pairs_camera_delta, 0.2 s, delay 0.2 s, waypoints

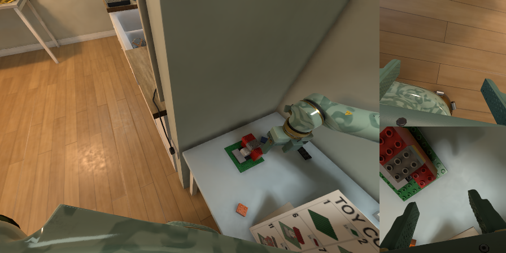R 317 86 549, 0 60 80, 100 -5 4, 68. L -331 619 599, -33 67 67, -40 -74 54, 110. Base. Camera 1362, 0 -59 -81

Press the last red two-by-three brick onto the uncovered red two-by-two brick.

R: position x=+39 y=+44 z=-27 rotation rx=-1.0 ry=+8.3 rz=+11.3 | L: position x=+0 y=+0 z=+0 | base forward=+0 left=+0 turn_left=+0.0
